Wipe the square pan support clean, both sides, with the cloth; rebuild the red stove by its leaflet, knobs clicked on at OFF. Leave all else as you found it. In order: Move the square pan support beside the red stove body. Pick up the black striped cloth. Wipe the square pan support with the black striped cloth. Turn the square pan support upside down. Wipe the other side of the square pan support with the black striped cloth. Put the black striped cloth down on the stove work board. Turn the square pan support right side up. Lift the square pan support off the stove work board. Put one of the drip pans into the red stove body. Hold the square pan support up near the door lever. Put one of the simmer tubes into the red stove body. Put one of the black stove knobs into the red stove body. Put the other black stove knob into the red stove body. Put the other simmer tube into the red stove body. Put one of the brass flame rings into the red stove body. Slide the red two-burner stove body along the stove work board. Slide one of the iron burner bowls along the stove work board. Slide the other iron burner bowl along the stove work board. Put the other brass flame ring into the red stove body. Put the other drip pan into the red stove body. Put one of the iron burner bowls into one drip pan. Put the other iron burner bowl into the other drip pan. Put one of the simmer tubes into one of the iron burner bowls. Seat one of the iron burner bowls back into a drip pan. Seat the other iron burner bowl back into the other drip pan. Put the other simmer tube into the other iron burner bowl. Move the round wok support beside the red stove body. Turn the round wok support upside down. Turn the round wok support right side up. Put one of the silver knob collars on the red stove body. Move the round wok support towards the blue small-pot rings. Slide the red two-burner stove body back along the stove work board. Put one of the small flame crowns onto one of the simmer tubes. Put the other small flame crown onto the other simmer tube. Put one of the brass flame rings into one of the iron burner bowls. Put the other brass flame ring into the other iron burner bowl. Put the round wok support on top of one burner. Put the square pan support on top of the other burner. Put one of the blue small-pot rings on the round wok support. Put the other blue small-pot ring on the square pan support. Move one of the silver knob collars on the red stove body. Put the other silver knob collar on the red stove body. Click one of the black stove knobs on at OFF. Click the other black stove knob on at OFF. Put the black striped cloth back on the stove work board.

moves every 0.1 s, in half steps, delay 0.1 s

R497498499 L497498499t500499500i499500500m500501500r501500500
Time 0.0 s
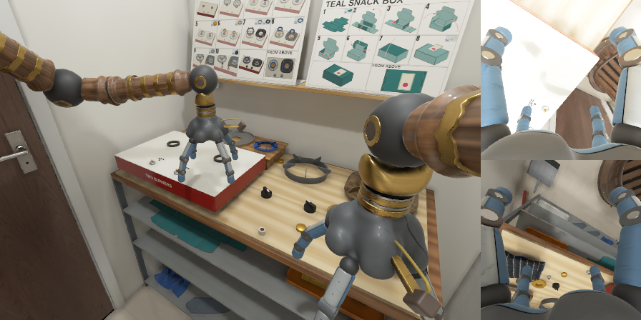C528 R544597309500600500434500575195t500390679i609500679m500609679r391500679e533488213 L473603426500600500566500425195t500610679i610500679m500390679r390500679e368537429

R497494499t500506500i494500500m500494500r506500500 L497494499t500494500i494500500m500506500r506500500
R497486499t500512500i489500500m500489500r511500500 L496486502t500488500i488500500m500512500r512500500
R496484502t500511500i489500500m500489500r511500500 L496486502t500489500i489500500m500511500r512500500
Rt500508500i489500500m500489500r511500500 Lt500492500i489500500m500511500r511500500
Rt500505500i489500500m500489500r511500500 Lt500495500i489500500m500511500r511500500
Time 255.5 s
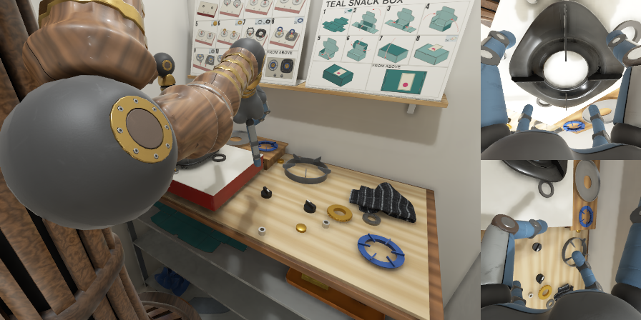C528 R499568432496576565595483526070t500455679i646500658m500545679r355500658e472522286 L437597477509600501419507559194t500607679i607500679m500393679r393500679e352551412

Lt500517490i517500490m500483490r483500490
Lt500518487i518500488m500482488r482500488
Lt500518485i519500488m500481488r481500488
hold
hold
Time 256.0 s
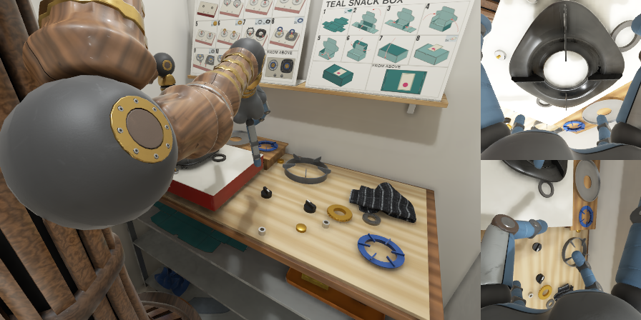C528 R499568432496576565595483526070t500455679i646500658m500545679r355500658e472522286 L437597477509600501419507559195t500634662i634500664m500366664r367500664e352551412

Rt500494503i497500503m500506502r503500503 Lt500501499
Rt500475506i486500510m500525505r513500510 Li502500499
Rt500456504i474500517m500547503r526500517
Rt500448498i470500517m500554498r531500517
Rt500464495i478500511m500540495r523500511
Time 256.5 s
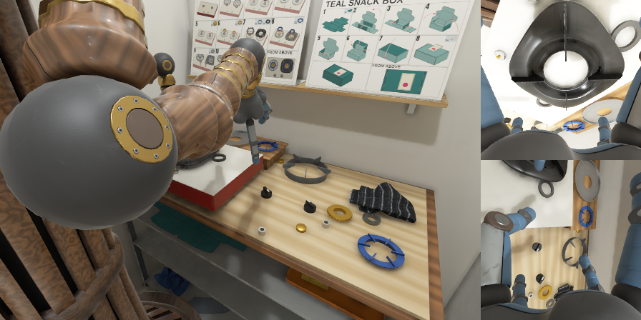C528 R499568432496576565595483526140t500420685i627500671m500579684r373500671e472522286 L437597477509600501419507559195t500637659i638500661m500363662r364500663e352551412

Rt500477495
Rt500490497
hold
Rt500501499
R503502489499498498500 L500502500
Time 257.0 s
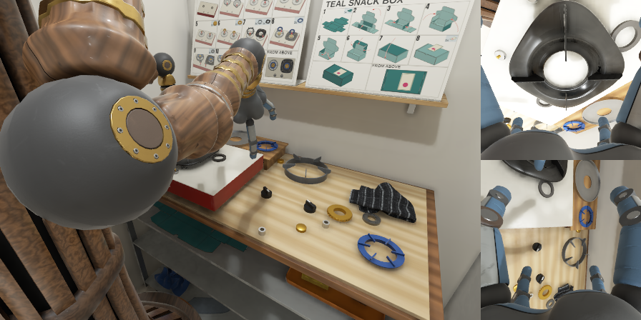C528 R499568432496576565595483526195t500389679i611500679m500609679r390500679e472522286 L437597477509600501419507559195t500637659i638500661m500363662r364500663e352551412

R510504479499494494500t500501500 L503504501501500502500
R523510461499488489500 L506510504500498504500
R537516445497482486500e499462467 L510516506499498507500
R549522428496478479500e467472470 L513524507499496507500
R555524418496474475500e445484476 L513528509499496507500
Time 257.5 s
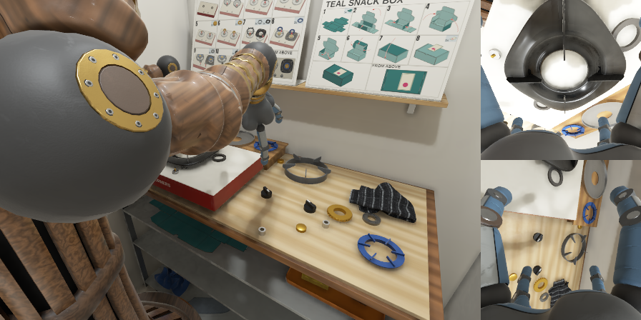C528 R506572422496577563590475536195t500390679i611500679m500609679r390500679e474515281 L439601478505600501418504558195t500637659i638500661m500363662r364500663e354550415

R556528411494472476500e439492486 L512530510499498507500
R556526411494472476500e439502495 L510530506500498504500
R558528412495470473500e440512506 L506530504501498502500
R558528412495470473500e443522516 L502530499
R556528411494472474500e447526523 L500526500
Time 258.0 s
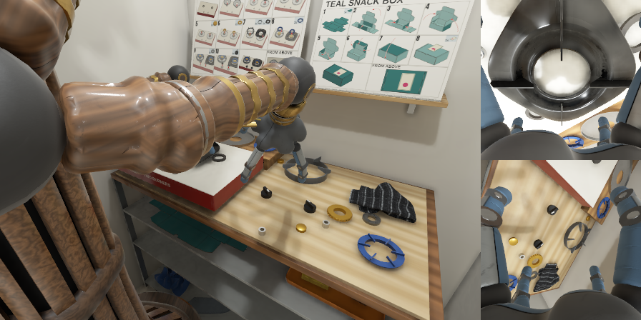C528 R522579399498581559568458560195t500390679i611500679m500609679r390500679e457514278 L442610480500600500417500556195t500637659i638500661m500363662r364500663e358548419

R552528413494472474500e459522521 L497522499500500500500
R540530412494472476500e463512512 L497516499
R523536409494474476500e462500504 L499508498t500498502i498500501m500502501r502500501
R504540406494476476500e445496503 L498504496t500493506i491500504m500509504r508500504
R487542404495476478500e429500511 Lt500488510i487500508m500513508r513500508
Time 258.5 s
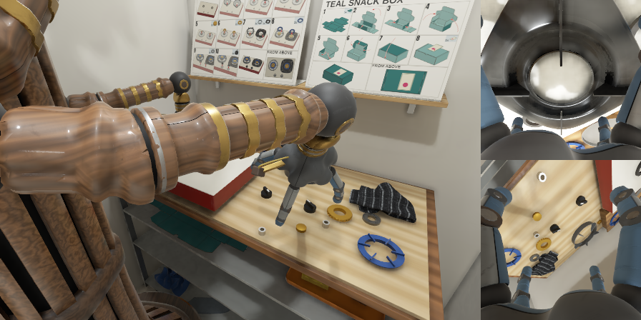C528 R533589374502583556539448576195t500390679i611500679m500609679r390500679e445517281 L442614481500600500417500556195t500635660i637500662m500364663r365500663e358548419

R474544405495476478500e428496512 Lt500490509i487500508m500513508r512500508
R470546405494476479500e455458478 L497498499t500500499i492500505m500508505r504500502
R469546404494476479500e479430450 L497492499t500486504i473500510m500527510r527501510
R470546401494476479500e483434457 L499482498t500469509i448500513m500552513r553501513
R471546405496476479500e481450472 L499464498t500459512i434500512m500565511r567500512
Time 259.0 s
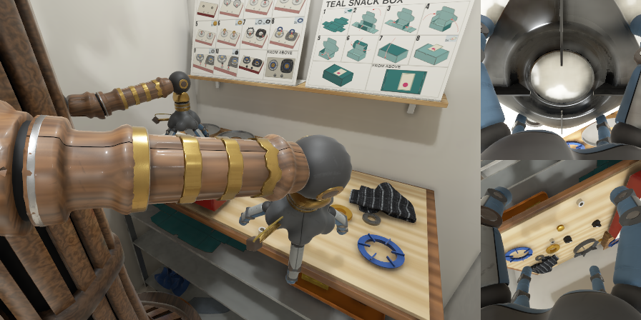C528 R527601348507585553509447584195t500390679i611500679m500609679r390500679e430509278 L442614480500600500417500556195t500629664i628500667m500375669r373500667e358548419

R471548407496476479500e482462482 L498448501m500563511
R472558420494478480500e486484494 L498450501
R477570438495480482500e499498498 L496470500t500512501i516500499m499483499r485499499
R486584460496484484500e511518508 L497486499t500527497i548500493m500452493r452500493
R492582480496488488500e516530514 L500494500t500523496r456500492
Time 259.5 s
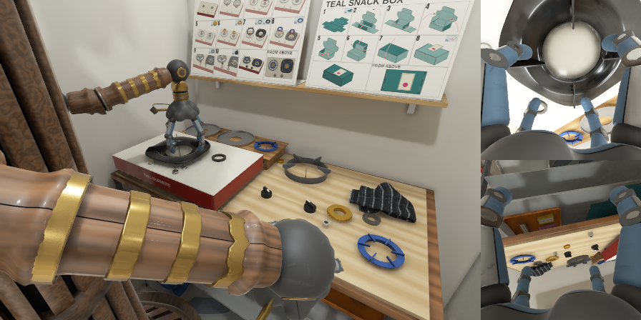C528 R520618327511584552482450585195t500390679i611500679m500609679r390500679e427501274 L442604480500600500417500556177t500606677i591500682m500409682r410500682e358547420

R497548495497494495500e512520510
Lt500502499
R497496499497500499500 Lt500502499m500498499
Lt500500499
Lt500499500
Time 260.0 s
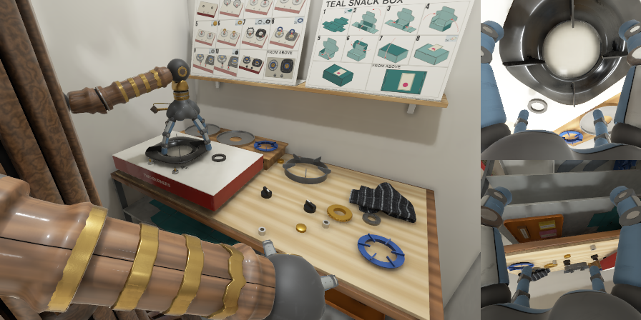C528 R520627326512585552476452584195t500390679i611500679m500609679r390500679e429505276 L442603480500600500417500556195t500621673i619500673m500381673r381500674e358547420

hold
R499504498 Lt500504497i505500497m500495497r495500496
R497514499499498498500 Lt500510493i510500493m500489493r489500492
R497530499500496496500 L497498499t500515488i516500490m500484490r484500490
R497548499499494494500 L497496499t500512489i515500491m500485491r485500491
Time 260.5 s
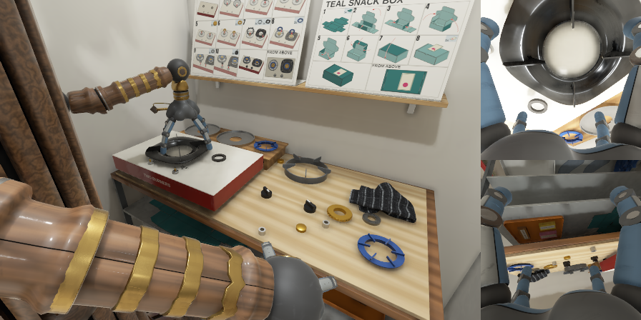C528 R520629326512585551475452584195t500390679i611500679m500609679r390500679e429506276 L442603480500600500417500556195t500627668i626500669m500374669r374500669e358547420

R497566499499492494500 L497496499t500507493
R498582496498490492500 L498496501i504500498
R498592496497490490500 L500496500m500499499
R496596497496490488500
R496596497496488488500 L497498499
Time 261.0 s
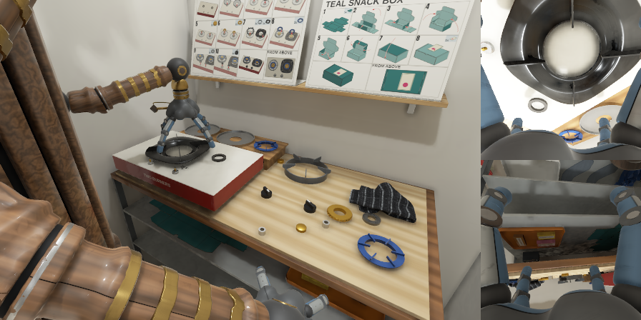C528 R520650325514584552464455582195t500390679i611500679m500609679r390500679e433518284 L442602480500600500417500556195t500637659i638500662m500362662r362500662e358547421

R495594496495488489500
R495586496495490491500e537548546
R497574495496492493500e537540542
R498556496497494495500e531530534
R499536498495496496500
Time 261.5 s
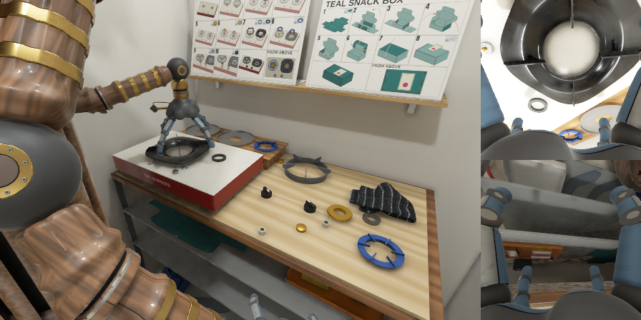C528 R519674325516583553452460578195t500390679i611500679m500609679r390500679e442533298 L442602480500600500417500556195t500637659i638500662m500362662r362500662e358547420

R497518499
hold
R499500498
hold
hold
hold
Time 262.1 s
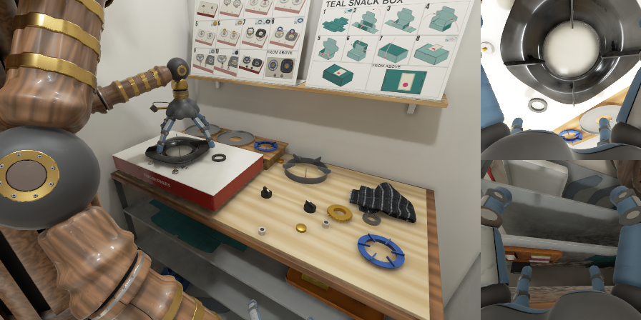C528 R519677324517584551451462578195t500390679i611500679m500609679r390500679e445536301 L442602480500600500417500556195t500637659i638500662m500362662r362500662e358547421

hold
R498498501 L497500499
hold
R500500500
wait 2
R499486498t500503500i496500500m500498499r503500500 L491498500500498500500
R499472498t500509500i491500500m500492499r509500500 L486498503500496500500
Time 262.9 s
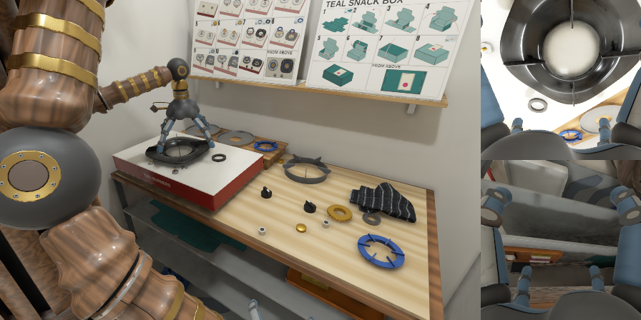C528 R519678325517584551451462578195t500390679i611500679m500609679r390500679e445536301 L442602480500600500417500556195t500637659i638500662m500362662r362500662e358547421

R497450499498498501500t500512500i488500500m500489499r512500500 L476496506500494500500
R498430501496498502500t500510500i489500500m500489500r512500500 L466494508500492500500
R497412499495498503500t500507500i489500500m500488500r511500500 L462494508500492500500
R498400501495498503500t500505500i489500500m500488500r511500500e474430432 L463496507500492500500
R499394503496498505500t500505500i489500500m500488500r512500500 L473496505500494500500
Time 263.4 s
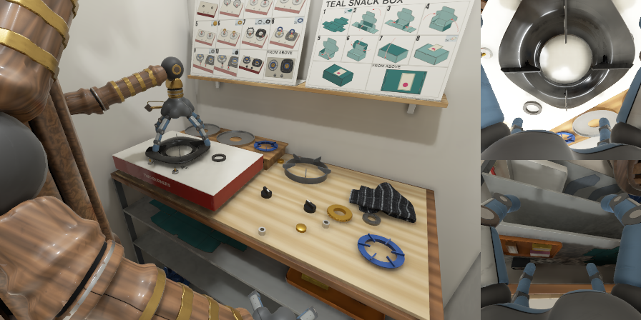C528 R519662325515586548451464579170t500405679i595500679m500594679r406500679e438526290 L435602482500600500414500551195t500637659i638500662m500362662r362500662e355549418

R501392502496496505500t500506500i489500500m500488500r512500500e474438453 L482496505500496500500
R501392502496496505500t500508500i489500500m500488500r512500500e470446464
R501392502495496503500t500509500i489500500m500488500r512500500 L496498500
R500394504496498502500t500509500i488500500m500488500r512500500e475452472
R502398508497498504500t500509500i488500500m500488500r512500500e477460481
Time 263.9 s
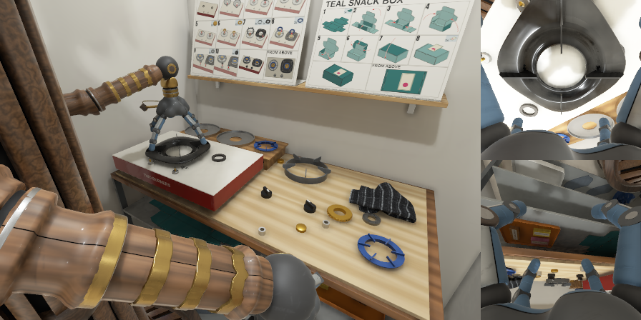C528 R520634325511590543450468581140t500416679i577500679m500575679r424500679e430508277 L432601484500600500412500548195t500637659i638500662m500362662r362500662e354549417

R504408525496496505500t500509500i488500500m500488500r512500500e487474488 L497500499
R508420543496496505500t500509500i488500500m500488500r512500500e495494498
R512438563497498504500t500510500i488500500m500488500r512500500
R516450579497498504500t500512500i488500500m500488500r512500500e522522507
R518456592496498502500t500512500i487500500m500488500r512500500e526540520
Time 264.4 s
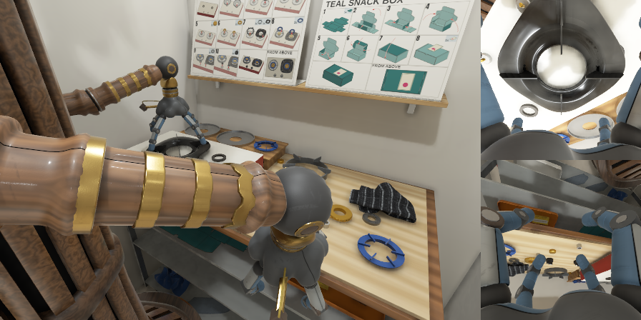C528 R521610334508592538450470581107t500430679i559500679m500557679r442500679e427502274 L431601483500600500412500548195t500637659i638500662m500362662r362500662e354549417

R518458596496498502500t500512500i487500500m500488500r512500500e520564539
R518458596496498502500t500512500i487500500m500488500r513500500e523572549
R518458596496498502500t500512500i487500500m500488500r513500500e540564543
R518458596495498503500t500512500i487500500m500488500r513500500e559552533
R517460595495498503500t500512500i487500500m500488500r512500500e567548531
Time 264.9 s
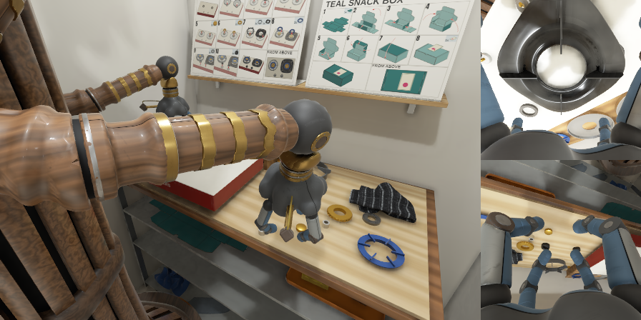C528 R526599360505594535449472582070t500450679i540500679m500539679r461500679e434517283 L431601484500600500412500548195t500637659i638500662m500362662r362500662e354549417

R516464584496498502500t500513500i493500500m500494500r506500500e563542531
R512470568498498501500t500513499i495500499m500495499r504500499e554536531
R507478548498498501500t500503500i496500499r503500499
R502486530t500508496i484500493m500484493r516500493
R500492513t500502500i499500500m500499500r501500500
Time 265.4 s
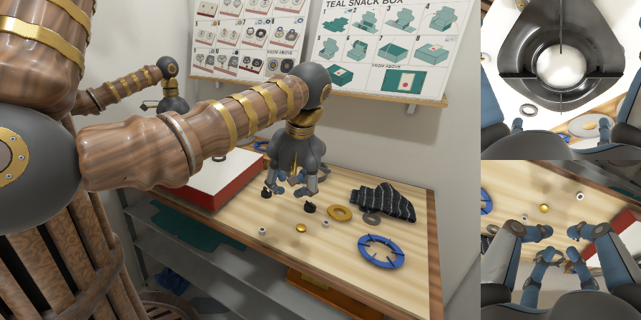C528 R531591380502595531448475582040t500468679i528500679m500528679r472500679e449528291 L432601484500600500412500548195t500637659i638500662m500362662r362500662e354549417

Rt500503501
Rt500501502
Rt500504498i495500497m500494497r505500497
Rt500501500i502500500m500501500r498500500
Rm500502501 L499504498
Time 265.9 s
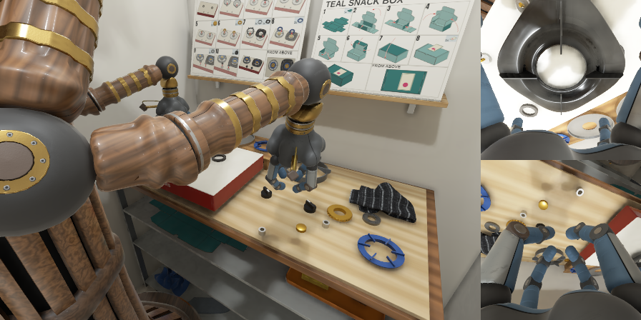C528 R531590382502595531448475582033t500473678i525500678m500525678r475500678e451529292 L431601484500600500412500548195t500637659i638500662m500362662r362500662e354549417

L499510498
L497520499
L497528499
L499534498502500499500
L499534498
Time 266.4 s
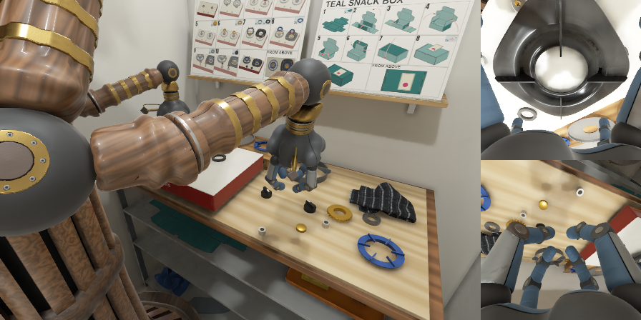C528 R531590382502595531448475582035t500472679i527500678m500527679r473500678e451529292 L431606484500600500412500548195t500637659i638500662m500362662r362500662e354550417

L496532497
L496526497
L499518498
L499510498
L497504499
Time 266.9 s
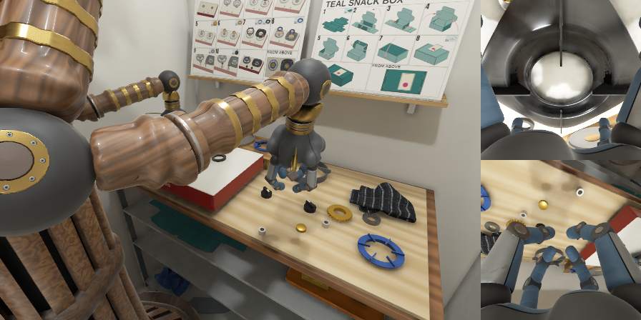C528 R531590382502595531448475582035t500472679i527500678m500527679r473500678e451529292 L432614484500600500412500548195t500637659i638500662m500362662r362500662e353550415

hold
hold
Lt500497503i496500502m500503502r503500502
Lt500492508i490500505m500510505r510500505
Lt500489510i487500507m500513508r513500508
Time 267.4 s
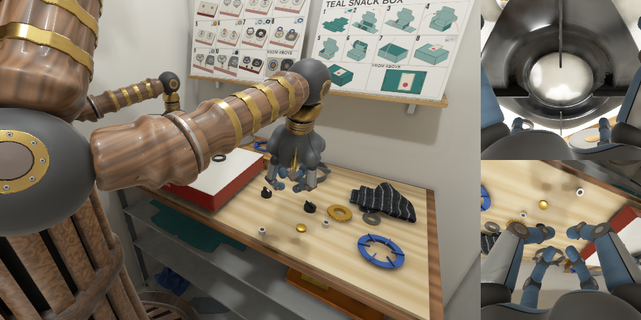C528 R531590382502595531448475582035t500472679i527500678m500527679r473500678e451529292 L431614484500600500412500548195t500635660i636500663m500364663r363500662e353550415

Lt500490508i488500507m500512507r512500507
Lt500497502i501500499m500498499r502500502
Lt500488504i481500508m500519508r519500508
Lt500472509i455500514m500546514r545500514
Lt500458511i433500513m500567513r566500513
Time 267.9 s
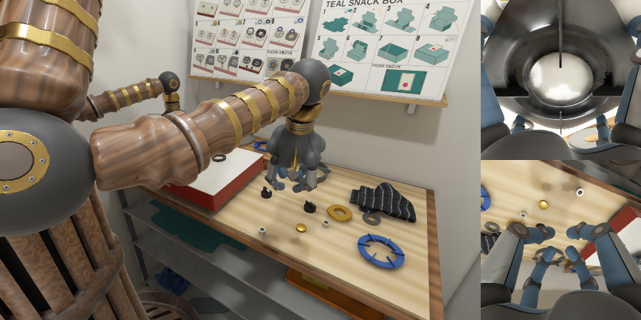C528 R531590382502595531448475582035t500472679i527500678m500527679r473500678e451529292 L431614484500600501412500548195t500627667i628500667m500372667r372500667e353550415

Lm500566513
hold
L499500498
L499492498
L498480496
L499460498
L497448499
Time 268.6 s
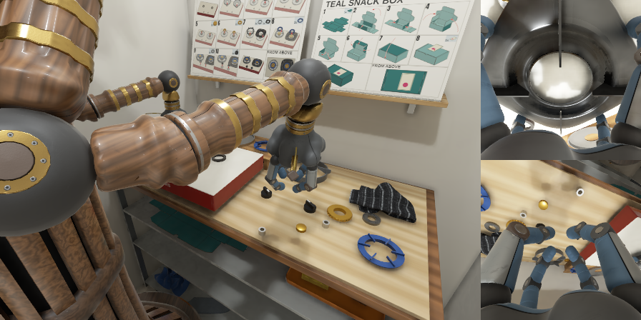C528 R531590382502595531448475582035t500472679i527500678m500527679r473500678e451529292 L432613484500600500412500548195t500626667i627500667m500373667r373500668e353550415

L497452499
L497466499
L499482498
hold
L497496499
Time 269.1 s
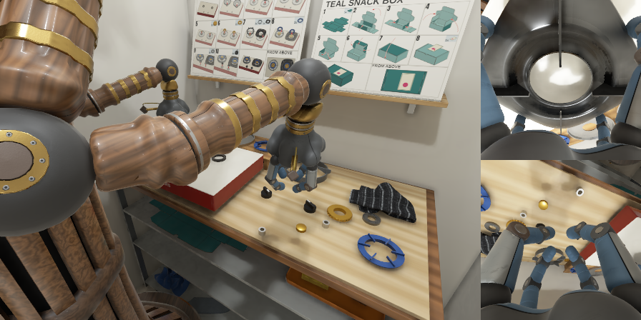C528 R531590382502595531448475582035t500472679i527500678m500527679r473500678e451529292 L432603484500600501412500548195t500626667i627500667m500373667r373500668e353550416

Li434499513m499566513r563499513
hold
hold
L490494489500496500500
L478490480501492497500
L462484465502488495500
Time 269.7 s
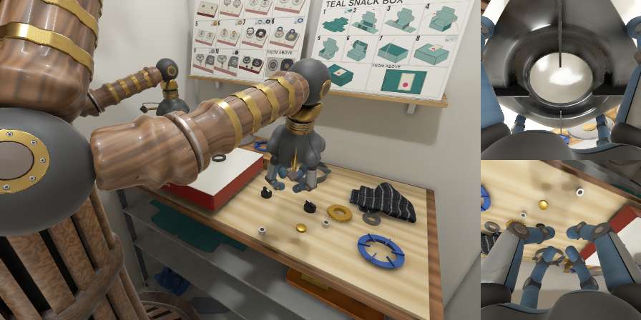C528 R531590382502595531448475582035t500472679i527500678m500527679r473500678e451529292 L431603483500600500412500547195t500626667i627500667m500373667r373500668e353550416

L449482452502484495500
L433480440504480494500
L424480431504480494500
L420486426502480495500
L418492427503478496500
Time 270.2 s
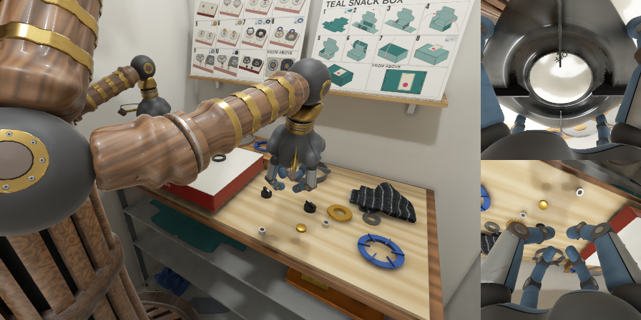C528 R531590382502595531448475582035t500472679i527500678m500527679r473500678e451529292 L416598470506600504406505533195t500626667i627500667m500373667r373500668e344556394

L418494427503480496500i434500513m500566513r563498513
L416496428503480496500
R497498499 L416498428503480496500
L417498426502482499500
L418498427502482499500
